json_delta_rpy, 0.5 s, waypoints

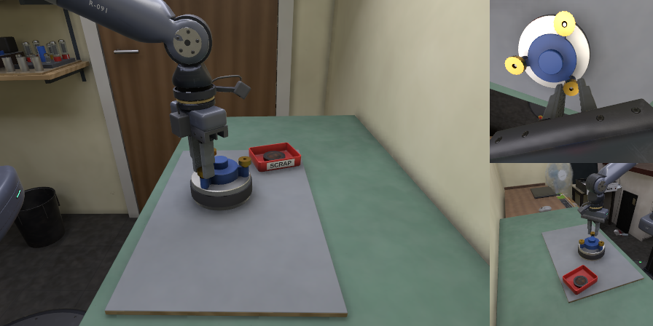R 566 -106 95, 1 0 -100, 37 -93 1, 24. Camera 496 -613 365, 25 85 -46, 95 -30 -3

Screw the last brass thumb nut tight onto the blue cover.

{"arm": {"position": {"x": 0.4, "y": 0.2, "z": -0.2}, "rotation": {"roll": 0.0, "pitch": 0.2, "yaw": 23.2}, "grip": 0.32}}
